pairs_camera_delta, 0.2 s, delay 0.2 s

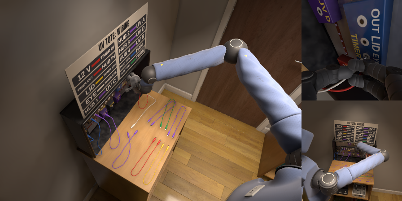R -132 -120 1293, -39 -18 90, -33 -89 -32, 0, tips 0 -9 160, 15 2 159, -15 4 160. Base. Camera 1132, 7 -61 -79

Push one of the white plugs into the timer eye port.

position x=-5 y=+0 z=-4 rotation rx=-0.1 ry=+0.0 rz=+0.5 thumb thumb_x=+0 thumb_y=+4 thumb_z=-3 index index_x=+0 index_y=-1 index_z=-1 middle middle_x=+0 middle_y=-2 middle_z=-1 | base forward=+0 left=+0 turn_left=+0.0
